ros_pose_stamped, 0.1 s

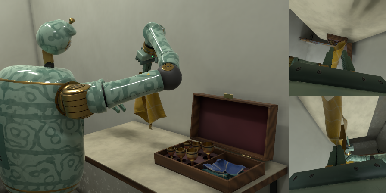R 518 -47 358, 12 54 -84, -99 5 -10, 2. L 507 172 156, 0 -88 -47, 100 0 1, 25. Base. Camera -420 -1295 586, 58 79 -21, 79 -61 -8
right_pose: {position: {x: 0.5183, y: -0.0469, z: 0.3582}, orientation: {x: -0.669, y: 0.686, z: 0.158, w: 0.239}}
right_gripper: {position: 0.0017}
left_pose: {position: {x: 0.5069, y: 0.1722, z: 0.1558}, orientation: {x: 0.607, y: 0.606, z: -0.362, w: 0.366}}
left_gripper: {position: 0.0250}
base: {forward: 0.0000, left: 0.0000, turn_left: 0.000}

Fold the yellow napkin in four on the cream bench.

right_pose: {position: {x: 0.5177, y: -0.0464, z: 0.3581}, orientation: {x: -0.686, y: 0.671, z: 0.155, w: 0.234}}
right_gripper: {position: 0.0000}
left_pose: {position: {x: 0.5069, y: 0.1723, z: 0.1557}, orientation: {x: 0.607, y: 0.606, z: -0.362, w: 0.366}}
base: {forward: 0.0000, left: 0.0001, turn_left: 0.000}
